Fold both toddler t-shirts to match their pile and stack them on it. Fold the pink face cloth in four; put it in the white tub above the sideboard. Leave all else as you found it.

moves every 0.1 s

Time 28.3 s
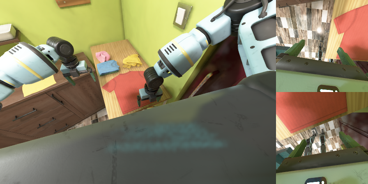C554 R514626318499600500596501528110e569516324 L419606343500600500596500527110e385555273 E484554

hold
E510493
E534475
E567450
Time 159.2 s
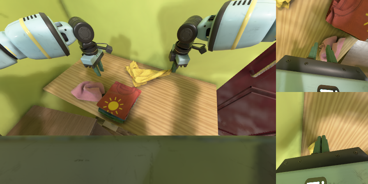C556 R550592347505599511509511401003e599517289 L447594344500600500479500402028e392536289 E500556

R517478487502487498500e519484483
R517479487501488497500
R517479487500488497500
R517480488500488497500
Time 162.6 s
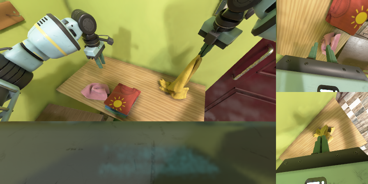C556 R573565345508597522559513420003e622530281 L447592359501600503480503402028e398551299 E500556

R500488501499500500500e489498497 L500489499498500501500e518491489
R500498502498500500500e488504498 L500499499498500501500e519497490
R500507502498499499500e492511501 L500508499498500500500e512505494
Re497510503 L499508500e504507499
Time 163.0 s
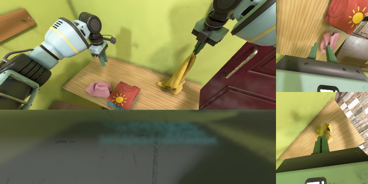C556 R573571357508598520559511420003e618539291 L447598369500600500480500402028e405557306 E500556

R500502500499500500500
L500494501
hold
hold
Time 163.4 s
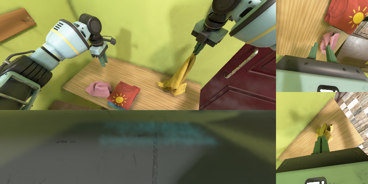C556 R573571356509598519559510420003e618539290 L447598369500600500480500402028e405558305 E500556

hold
hold
hold
hold
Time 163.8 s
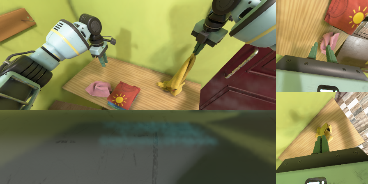C556 R573571356509598519559510420003e618539290 L447598368500600500480500402028e405558305 E500556

hold
hold
hold
hold
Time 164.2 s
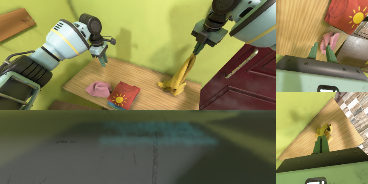C556 R573571356508598519559510420003e618539290 L447598368500600500480500402028e405558305 E500556

hold
hold
hold
hold
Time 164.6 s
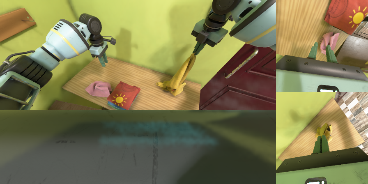C556 R573571356508598519559510420003e618539290 L447598368500600500480500402028e405558305 E500556

hold
hold
hold
hold
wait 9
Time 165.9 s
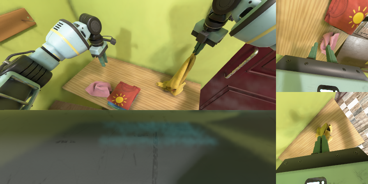C556 R573571356508598519559510420003e618539290 L447598368500600500480500402028e405557305 E500556

R497494500502498498500 L505498496499499497540
R493487500504497497500 L510496492499497493540
R491482500506496496500 L513494490499496490535
R491481500506495495500 L515494489499496489500
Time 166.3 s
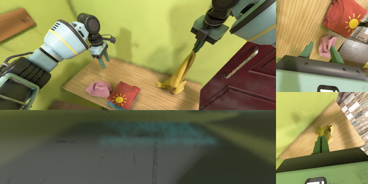C556 R570566356511596524562512423003e617537291 L451597366509600499483501401064e403559304 E500556

R490479499507494494500 L517493488499495488500
R489478499508494494500e496483501 L518492488499494487500
R488476499508494494500e496478500 L520493487499494486500
R487475499508494494500e494480501 L520493487499494486500
